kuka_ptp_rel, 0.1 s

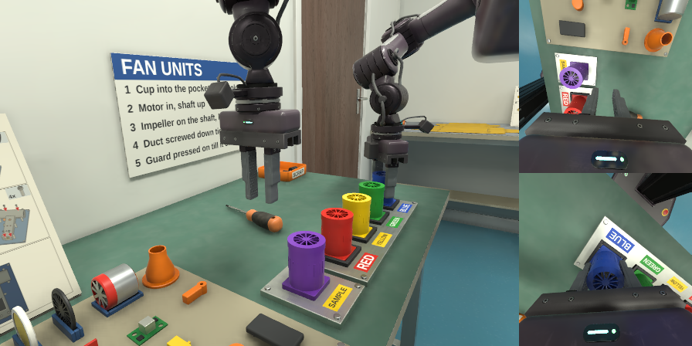R joints 72 32 -109 120 -72 -27 136, 285 -94 49, 0 0 -100, -64 77 0, 51. L joints 106 66 -125 122 -69 -5 53, 370 281 136, 0 0 -100, 100 0 0, 26. Torso joints 797. Base. Camera 115 636 281, 57 -78 -25, -81 -58 -4

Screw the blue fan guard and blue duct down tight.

R: PTP_REL {A1 -1.19, A2 0.29, A3 1.26, A4 -0.08, A5 -0.95, A6 -0.66, A7 10.60}
R: GRIP(65.9)
